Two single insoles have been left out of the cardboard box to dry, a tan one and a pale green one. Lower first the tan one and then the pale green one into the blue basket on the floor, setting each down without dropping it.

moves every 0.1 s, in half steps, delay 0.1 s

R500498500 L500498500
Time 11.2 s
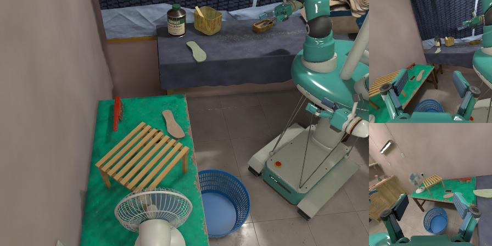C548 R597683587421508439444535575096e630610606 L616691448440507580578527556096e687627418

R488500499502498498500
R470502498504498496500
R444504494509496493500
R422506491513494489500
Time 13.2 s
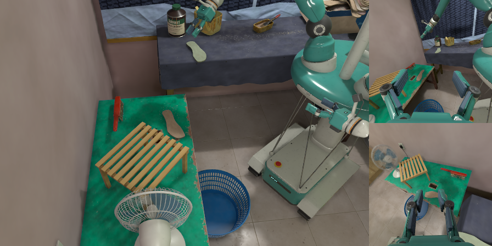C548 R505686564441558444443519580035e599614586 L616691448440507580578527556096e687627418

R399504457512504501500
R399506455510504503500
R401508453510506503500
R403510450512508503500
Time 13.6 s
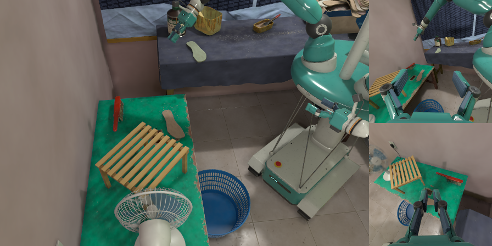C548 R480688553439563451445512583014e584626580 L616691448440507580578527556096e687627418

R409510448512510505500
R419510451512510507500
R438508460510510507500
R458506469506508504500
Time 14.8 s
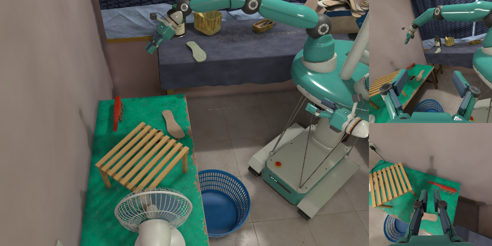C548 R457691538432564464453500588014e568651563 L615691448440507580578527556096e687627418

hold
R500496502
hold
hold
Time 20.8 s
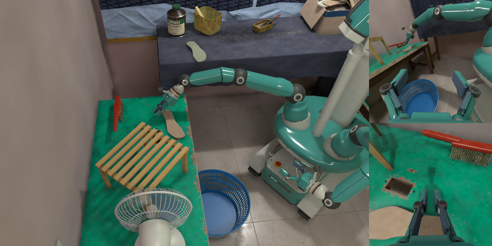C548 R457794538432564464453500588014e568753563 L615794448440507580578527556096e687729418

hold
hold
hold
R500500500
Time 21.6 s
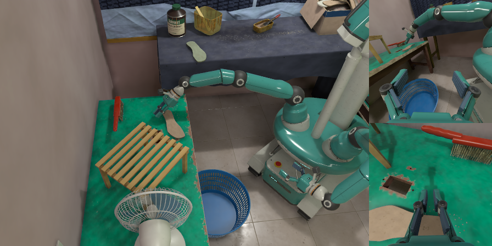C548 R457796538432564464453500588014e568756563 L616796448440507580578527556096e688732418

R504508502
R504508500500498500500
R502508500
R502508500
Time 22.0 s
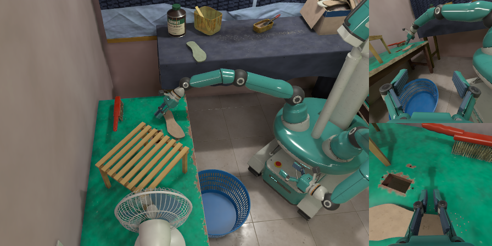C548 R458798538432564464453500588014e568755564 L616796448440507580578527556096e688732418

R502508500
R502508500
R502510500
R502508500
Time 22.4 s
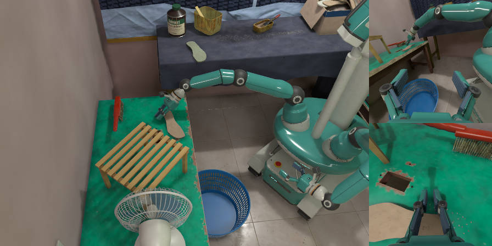C548 R458801538433564464453500588014e568755564 L616796448440507580578527556096e688732418

R502508502
R500508502
R500508500
R500508500
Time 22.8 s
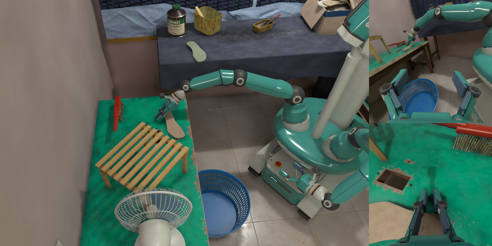C548 R458803538432564464453500588014e568755564 L616796448440507580578527556096e688732418

R502510500
R500496500
hold
hold
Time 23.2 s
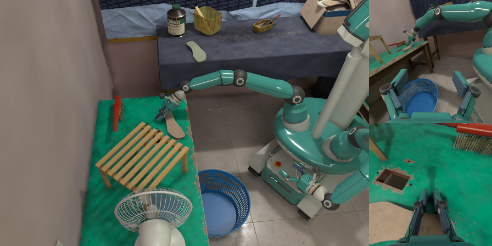C548 R458804538432564464453500588014e568756564 L616796448440507580578527556096e688732418

hold
hold
hold
R517496511500490500500
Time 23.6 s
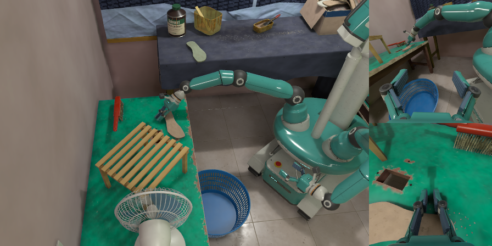C548 R458804538433564464453500588014e568756564 L616796448440507580578527556096e688732418

R533494522500480500500
R546492531500476500500
R556494532500474500500
R566498530500474500500
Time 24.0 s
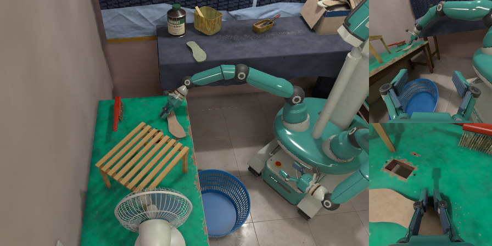C548 R464803542437564456443500582014e571750569 L616796448440507580578527556096e688732418

R571496525500476500500
R569498515500476500500
R560496504500476498500
R534482500507478492500
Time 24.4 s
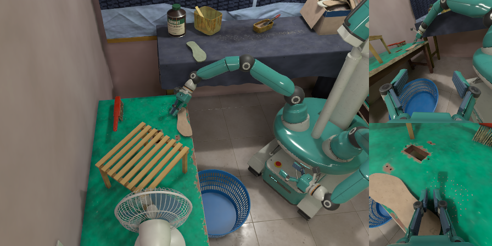C548 R479803547446564446429499570014e577740577 L616796448440507580578527556096e687732418

R514470497515482487540
R513466489519486485540
R519472481519486485540
R526486474521486485540
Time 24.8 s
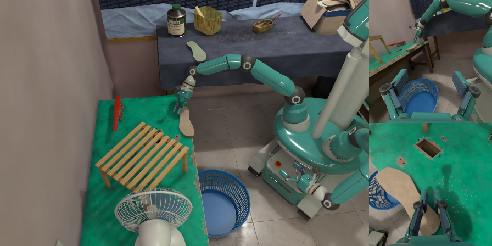C548 R485798546461574446419500558016e578739576 L616796448440507580578527556096e688732418

R530500470521486485540
R526508472519486487540
R519512481517488491535
R511508489510494495500
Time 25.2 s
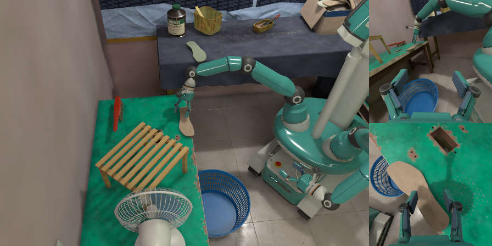C548 R490798540473584453414500551059e577738570 L616796448440507580578527556096e688732418

R504500496
hold
hold
hold
hold
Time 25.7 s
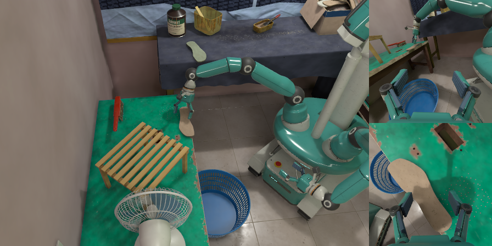C548 R491799539476587457412500548080e576739569 L616796448440507580578527556096e688732418

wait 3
L500496500
R500498498e498498500 L500490500e500494500
Re496490500 L500482500e500486500
Re496484502 L502476502e500478498
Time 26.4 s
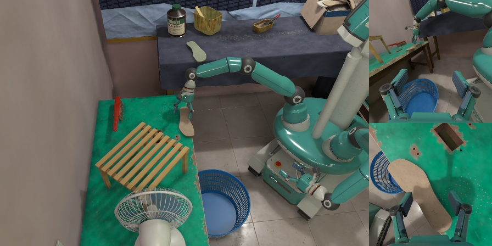C548 R491799539476587457412500548080e576739569 L616795448440507580578527556096e688732419

R502500502e496480504 L502470502e498472498
R502500502e494476504 L500466500e498468498
Re492474501 L500462500e498464498
Re492474501 L502460500e498462498
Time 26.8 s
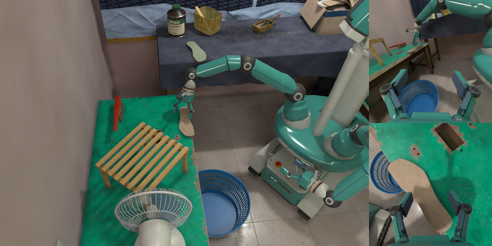C548 R491799539476587457412500548080e576734569 L616790448440507580578527556096e688726419

Re492476501 L502458500e500462498
Re492476501 L500460500e500462500
Re492478501 L500462500e498464500
Re492480501 L500466500e498468498
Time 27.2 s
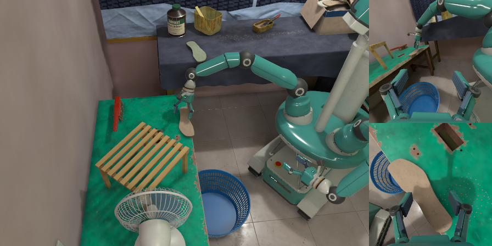C548 R491799539476587457412500548080e574728569 L616781448440507580578527556096e688717419

R502496500e494484502 L500470500e498474498
Re496488500 L500476500e500480500
R500496500e496494500 L502482502e500486500
hold
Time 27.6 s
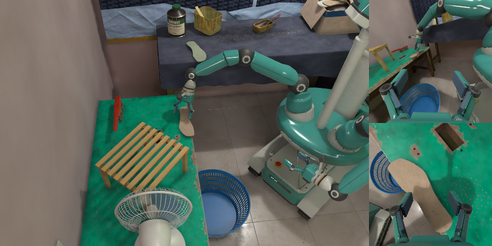C548 R491799539476587457412500548080e573724570 L616775448440507580578527556096e687711418

hold
hold
L500496500
hold
R502496500500498500500
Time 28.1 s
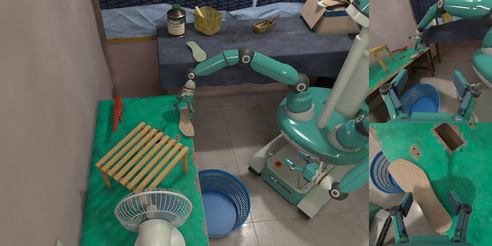C548 R491799539476587457412500548080e573724570 L616774448440507580578527556096e688710419

R500496504500494500500
R500494506500490500500
R501494510498484498500
R501492512498476498500
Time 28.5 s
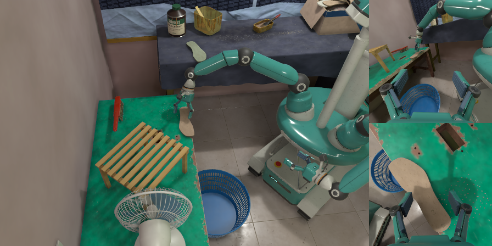C548 R491799539478587456411500545080e572725570 L616774448440507580578527556096e688710419

R503494516500470500500
R503496516500468500500
R503498516500470500500
R505502516498474500500
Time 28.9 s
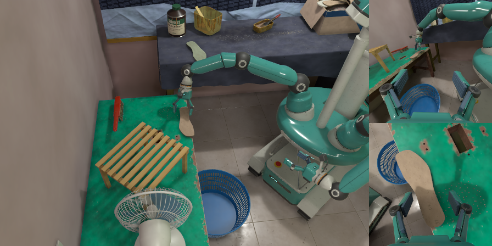C548 R492798543488587452403501525080e569733570 L616774448440507580578527556096e688710419

R505500512498480502500
R503502508500486502500
R502500504
hold
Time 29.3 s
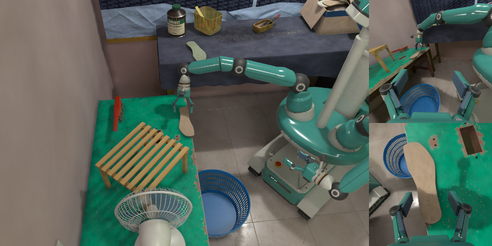C548 R492799545495586450401500510080e567741570 L616774448440507580578527556096e688710419

hold
R500498500500498500500
R502502498
R504506498500498500500
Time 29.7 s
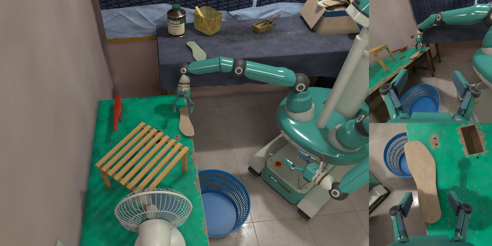C548 R492799545496587450400500508080e566743570 L616774448440507580578527556096e688710419

R504506498500496500500
R502510500
R500512500500500500480
R500510500
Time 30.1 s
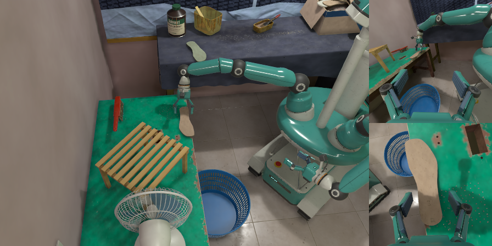C548 R493801545497587450400500506080e566743570 L616774448440507580578527556096e688710419

R500508500
hold
R502498500
hold
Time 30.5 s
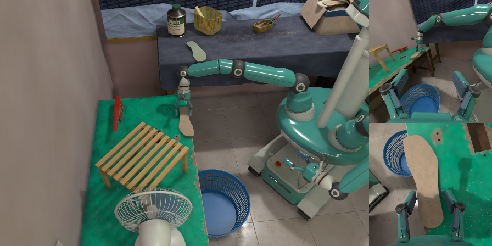C548 R493803545497587450400500506061e566744570 L616774448440507580578527556096e688710419

R500496500500500500481
hold
hold
hold
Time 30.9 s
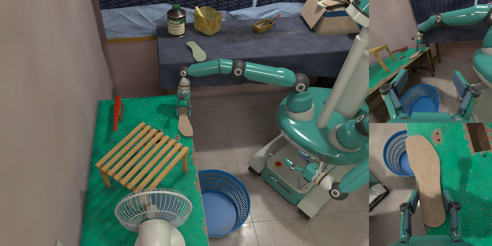C548 R493803545497587450400500506055e566744570 L616774448440507580578527556096e688710419

hold
hold
hold
hold
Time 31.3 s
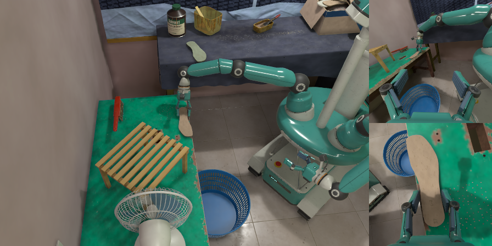C548 R493803545497587450400500506050e566744570 L616774448440507580578527556096e688710419

hold
hold
R512488495498498498500
R527478488496498498490
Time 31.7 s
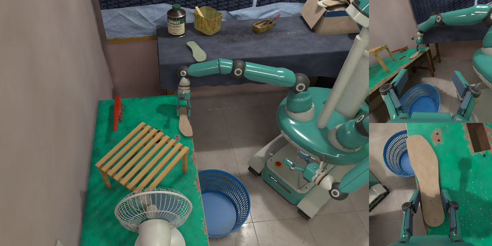C548 R493803545497587450400500506049e566744570 L616774448440507580578527556096e688710419

R543470481496500498500
R558470476496502498500
R570476470494502498500
R578484465494502498500
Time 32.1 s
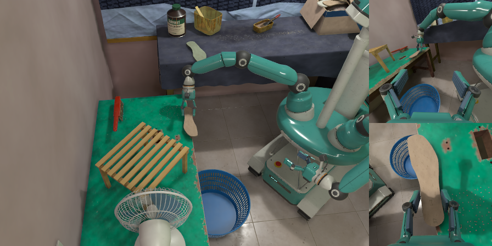C548 R502799541498585448400502506048e571728572 L616774448440507580578527556096e688710419

R583500457494502496500
R583516451496506496500
R573538449496510498500
R560556446498512498500
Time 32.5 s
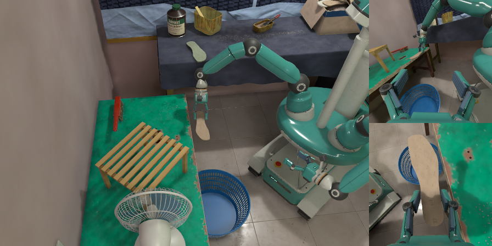C548 R519799532498583445401504510047e580712573 L616774448440507580578527556096e688710419

R540572442500516498500
R524580441502518498500
R514582445502520498500
R508582444504522498500
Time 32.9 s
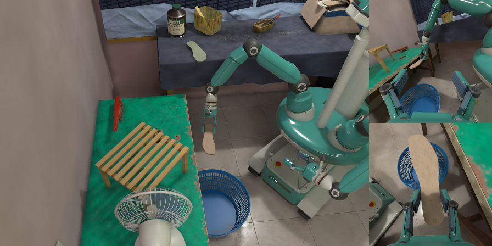C548 R528814519493583445402505521047e579713568 L616774448440507580578527556096e688710419

R504582444506522498500
R502584444506520498500
R500582444506522498500
R500582444508522499500
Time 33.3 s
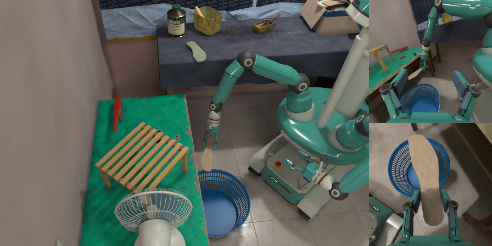C548 R529833507486586450407506537046e572725559 L616774448440507580578527556096e688710419

R500582444508522499500
R500582444508522499500
R502582446508522499500
R504582446508522501500
